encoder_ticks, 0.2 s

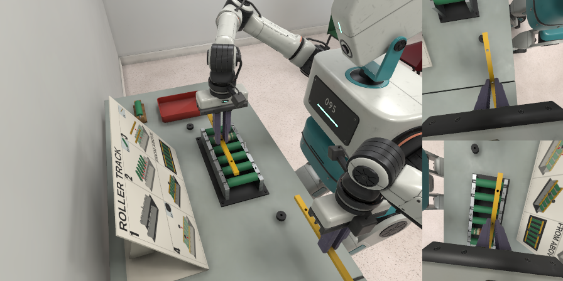R joints 121 24 -101 97 -62 90 -23, 425 -77 925, 1 0 -100, 100 4 1, 12. L joints 132 73 -101 130 -61 104 -28, 294 293 922, -1 0 -100, -100 -4 1, 12. Torso joints 204. Base. Camera 588 496 1495, -16 -70 -70, -97 25 -3
3426,2326,902,3148,1339,3068,1790,12,3550,2881,895,3530,1349,3234,1726,12,204,0,0,2048

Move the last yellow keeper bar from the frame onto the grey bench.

3463,2366,919,3294,1373,3046,1890,0,3551,2880,896,3529,1351,3235,1726,0,203,0,0,2048
